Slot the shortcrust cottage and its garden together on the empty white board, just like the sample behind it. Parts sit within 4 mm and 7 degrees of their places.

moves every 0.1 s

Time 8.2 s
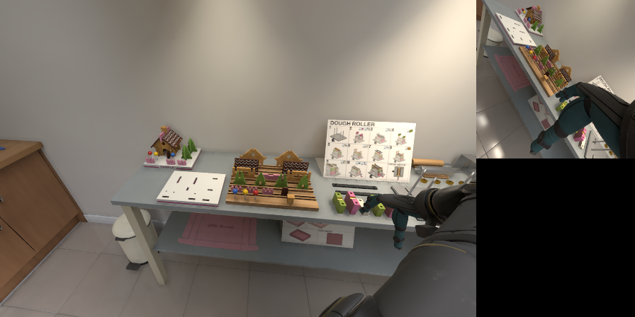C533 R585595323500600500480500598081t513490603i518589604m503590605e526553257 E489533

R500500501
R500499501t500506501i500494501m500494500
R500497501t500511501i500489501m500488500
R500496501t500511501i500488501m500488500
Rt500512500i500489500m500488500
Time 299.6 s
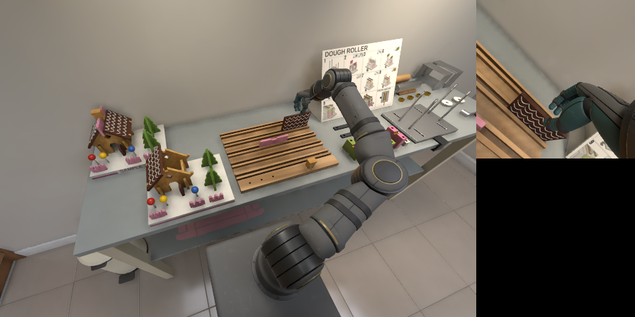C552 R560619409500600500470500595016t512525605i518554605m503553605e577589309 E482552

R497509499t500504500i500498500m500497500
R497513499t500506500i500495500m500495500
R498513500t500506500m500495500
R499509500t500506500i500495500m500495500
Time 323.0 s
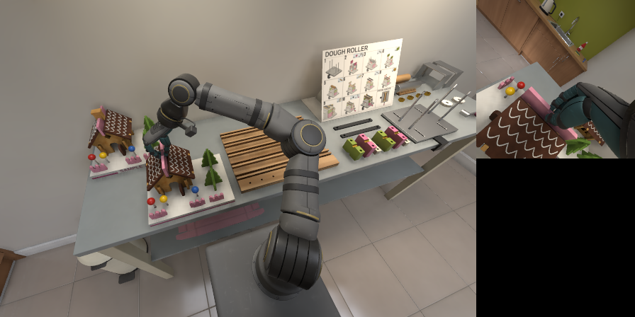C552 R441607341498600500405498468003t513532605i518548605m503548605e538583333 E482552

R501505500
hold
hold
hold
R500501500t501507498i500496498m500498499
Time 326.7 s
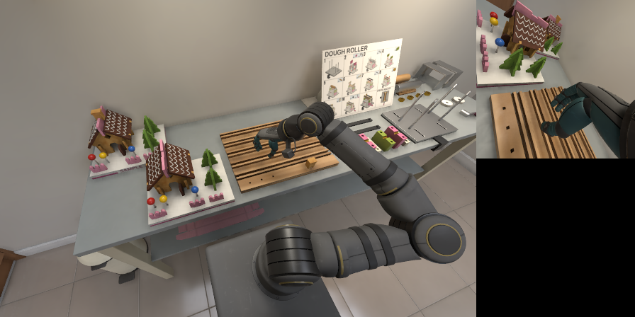C552 R521615351499600501426499568031t513518604i518561605m503561605e590594278 E482552

R549511507499521499500
R549511507499522499500
R549512506499522499500
R551512507500521499500e498504474
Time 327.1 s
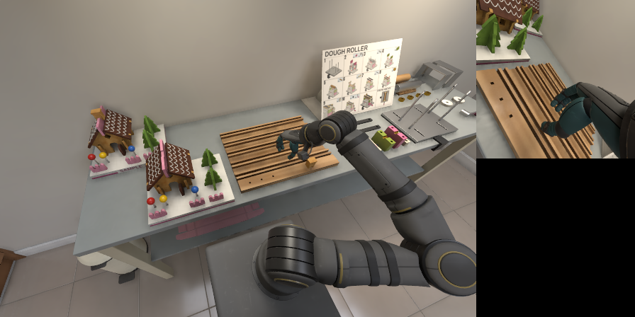C552 R539619354499600500448500585031t513518604i518561605m503561605e590595266 E482552

R554513507500519499500e498507477
R555514508500516499500e498507482
R552515507500512499500e499510486
R541515506500507499500
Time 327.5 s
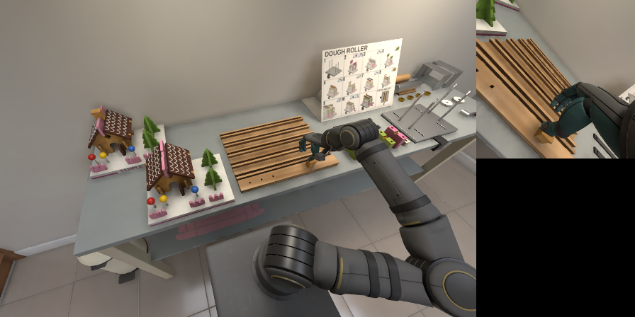C552 R559624356500600500467500594031t513518604i518561605m503561605e590599259 E482552

R525515504
R511512502
R503507501
hold
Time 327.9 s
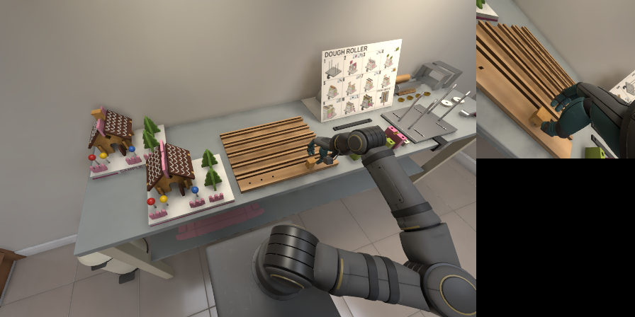C552 R566629357500600500469500595031t513518604i518561605m503561605e589602258 E482552

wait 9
R499500501
hold
hold
R498506501
R497513501500499500500t500502500i500499500m500497500
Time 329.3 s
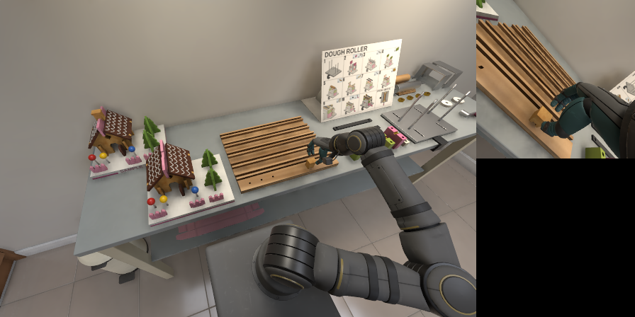C552 R566630357500600500469500595031t513518604i518561605m503561605e590602258 E482552

R497518501t500505500i500497500m500495500
R498517501
R499512500t500504500i500497500m500495500
Rt500503500i500497500m500495500
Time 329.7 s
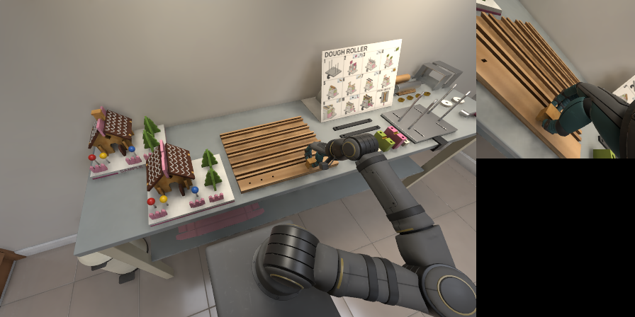C552 R565636357500600500468500595023t513522604i518559605m503556605e589604257 E482552

Rt500503500i500497500m500495500
Rt500498500i500497500m500501500
Ri500497500
Ri500497500
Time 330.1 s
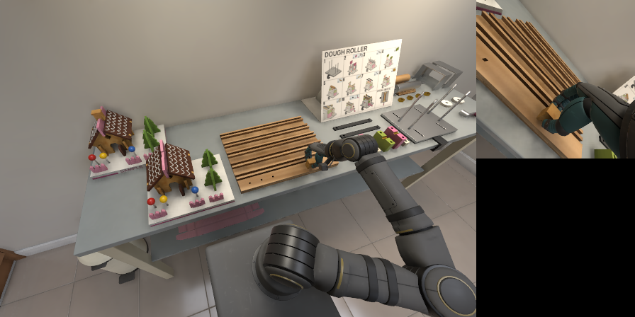C552 R565636357500600500468500595021t513521604i518555605m503555605e589604257 E482552

Ri500497500
Ri500496500
Rt500503500i499500500m500499500
Rt501508499i500498499m500497499
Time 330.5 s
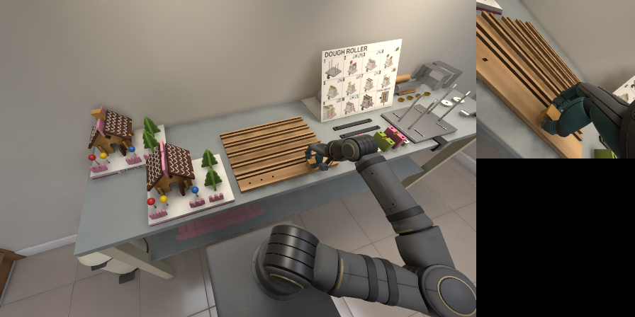C552 R565636357500600500468500595022t513520604i518553605m503556605e589604257 E482552

Rt501514497i500495498m500496499
Ri500492498m500496499
Rt501512497i499491498m500495499
Ri499490497
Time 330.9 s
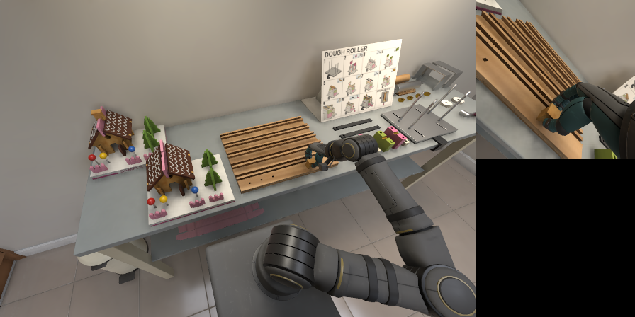C552 R565636357500600500468500595018t513523604i518554605m503554605e589604257 E482552

Rt501512497
R500499501
R498494501
R495489500
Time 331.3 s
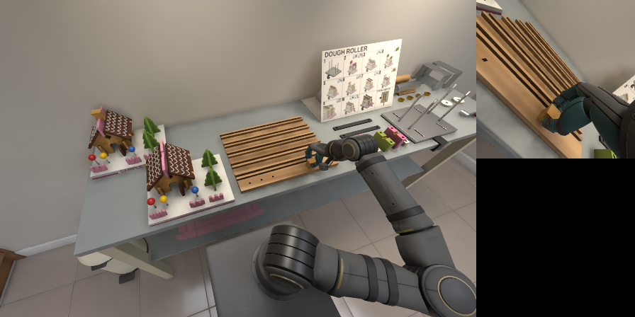C552 R565636357500600500468500595017t513523604i517553605m503553605e589603257 E482552

R482484499
R467482497e500489507
R453480496e500484510
R445480494e500482513
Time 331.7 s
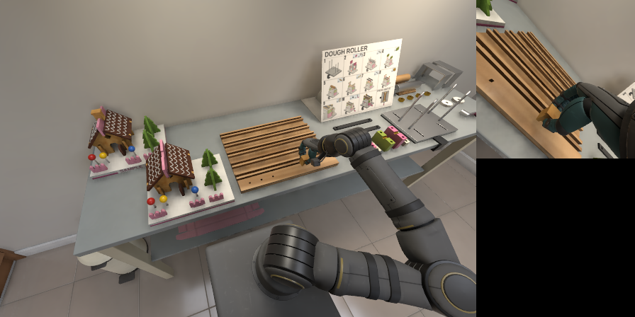C552 R555629356500600500468500595017t513523604i517553605m503553605e589599259 E482552

R441481494
R440481493
R440481494500500501500
R441481494
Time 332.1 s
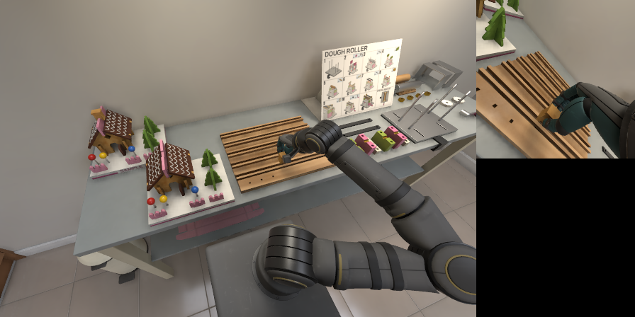C552 R533622353501600500469500595017t513523604i517553605m503553605e589589266 E482552

R441482494
R441481493e486468535
R440481493e482467536
R440481494
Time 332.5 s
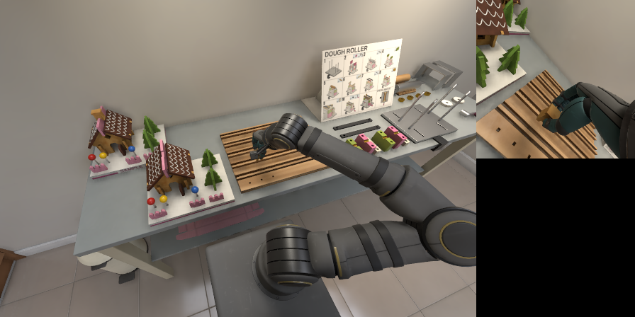C552 R512615350500600500469500595017t513523604i517553605m503553605e584577278 E482552

R440481494
R441481494
R441481494
R441481493
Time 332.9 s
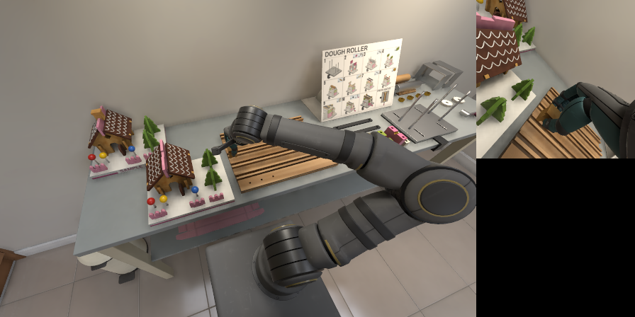C552 R490608348500600500469500595017t513523604i517553605m503553605e572563290 E482552

R441480493
R441481493500501501500
R441481494
R441481494
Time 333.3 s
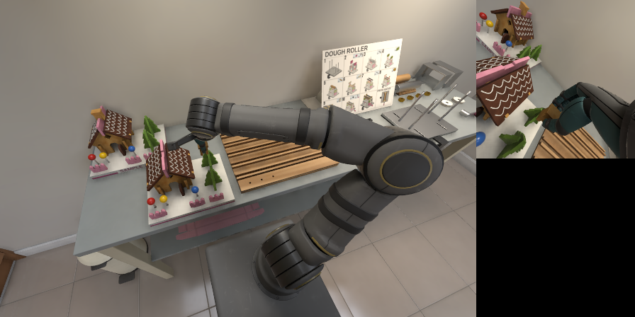C552 R468601345500600500470500595017t513523604i517553605m503553605e553552295 E482552

R441481494500500500500
R443482494
R449485494
R458489495
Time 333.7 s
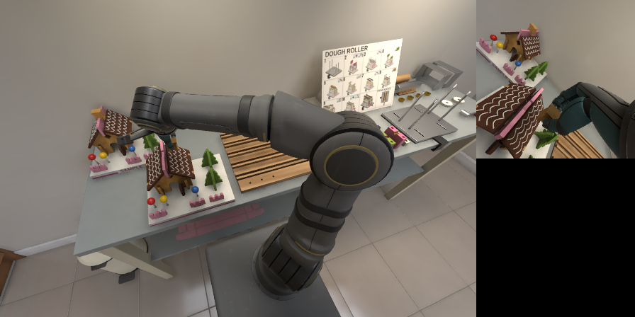C552 R448595343501600499470501595017t513523604i517553605m503553605e532544292 E482552

R473497497
R487504499
R496506501
hold
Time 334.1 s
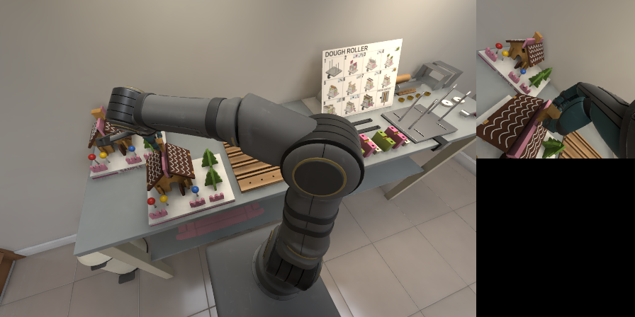C552 R441595342500600500470500595017t513523604i517553605m503553605e524543289 E482552

hold
R501500501
hold
hold
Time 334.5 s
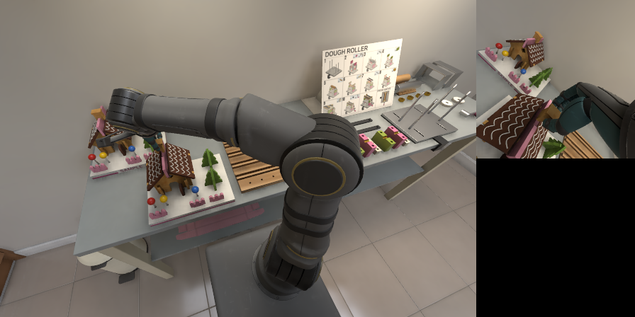C552 R440595342500600500470500595017t513523604i517553605m503553605e524543289 E482552

hold
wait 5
R501501501500499501500
R501501501500498501500t500513496i500492497
R501502501500498500500
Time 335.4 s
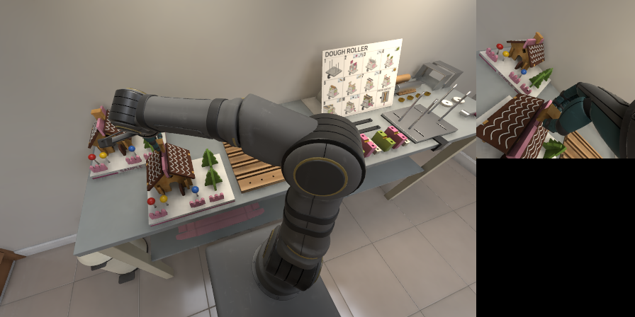C552 R440596342499600500468500595017t512523604i518553605m503553605e524543289 E482552

R500502500500498500500
R500504500
R501505501500499500500
R501506501
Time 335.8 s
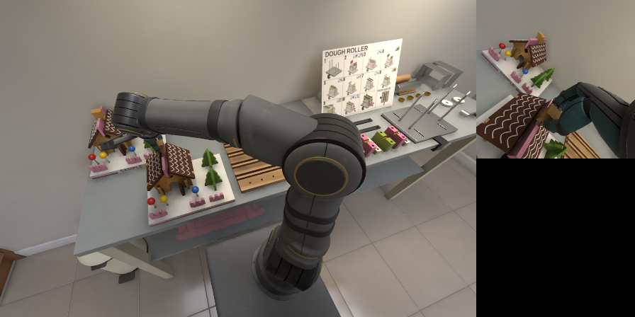C552 R440597342500600500467500594017t512523604i518553605m503553605e525543289 E482552

R501506501
R501506501
R500506500
R500506500
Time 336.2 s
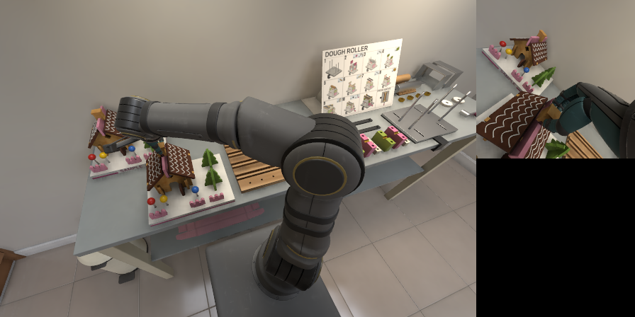C552 R440600342500600500466500594017t512523604i518553605m503553605e524543289 E482552

R500506500
R500506501
R500506501
R500506501
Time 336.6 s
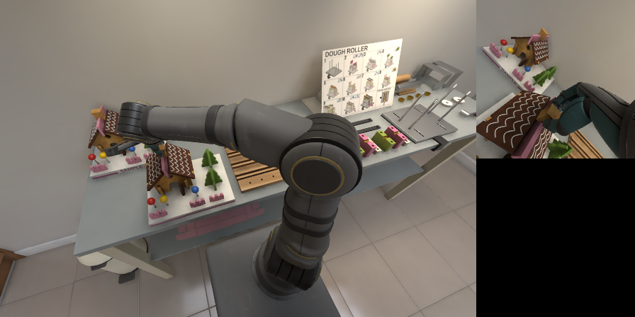C552 R440602342500600500467500594017t512523604i518553605m503553605e524543289 E482552

R501505501
hold
Rt502513497i499492498m501496498
R500500500
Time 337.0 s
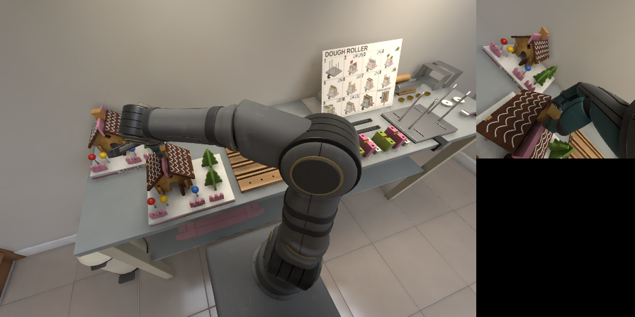C552 R440603342500600500466500594017t512523604i518553605m504553605e524543289 E482552

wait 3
Rt501506499i500496499m500498499
Rt500499500i500499500m500499500
Ri500501500m500501500
Rt500499500i500502500m500502500
Rt500499500i500503500m500503500
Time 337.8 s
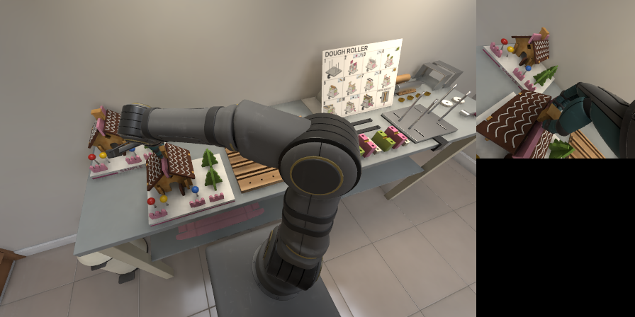C552 R440603342500600500466500594021t512521605i517555605m504555605e524543289 E482552

Rt500498500i500503500m500503500
Rt500495500i500506500m500506500
Rt501496500
hold
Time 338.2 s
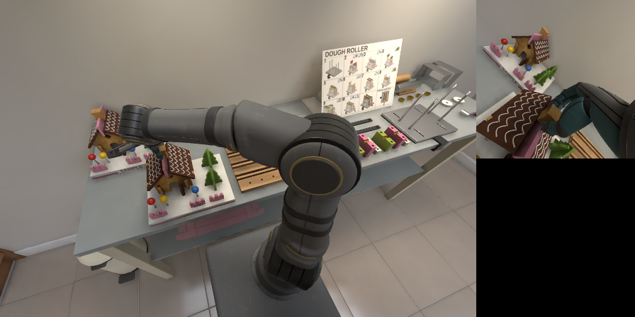C552 R440603342500600500466500594031t512517605i518561605m504561605e524543289 E482552

hold
R501496501t500496500i500504500m500504500
R501490501i500504500m500504500
R502479501e505500499
